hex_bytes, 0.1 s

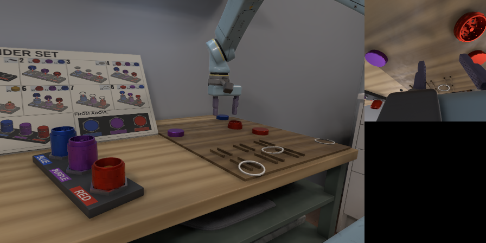R 117 131 764, 0 100 0, 93 0 37, 62. Base. Camera 206, 1 21 98, 100 -2 0

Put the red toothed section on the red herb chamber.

82290881F81B8026C5228800800800
